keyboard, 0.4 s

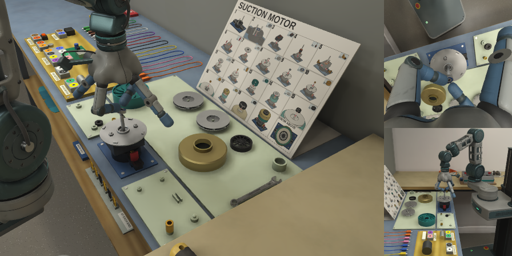R -157 427 655, 0 100 0, 46 0 89, 7, tips 0 -13 128, 125 0 137, 0 13 128, -124 0 138. Base. Camera 1349, 1 58 81, 100 -1 0

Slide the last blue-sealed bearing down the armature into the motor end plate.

> f6
